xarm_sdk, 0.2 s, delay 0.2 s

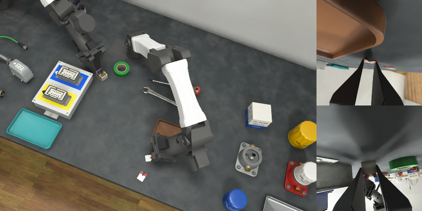R 205 203 23, 30 68 -67, -92 40 -1, 26. L 444 529 14, 35 -64 -68, 86 51 -3, 21. Camera 770 551 998, -46 -7 -88, -35 93 11
right.set_servo_cartesian([205.4, 202.5, 22.5, -179.5, 48.1, -113.1])
right.set_gripper_position(296)
left.set_servo_cartesian([443.6, 529.3, 14.4, -177.2, 47.3, 122.6])
left.set_gripper_position(236)

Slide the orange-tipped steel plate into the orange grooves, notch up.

right.set_servo_cartesian([205.4, 202.6, 22.6, -179.5, 48.0, -113.1])
right.set_gripper_position(182)
left.set_servo_cartesian([434.0, 506.2, 51.1, -161.4, 40.4, 146.0])
left.set_gripper_position(194)
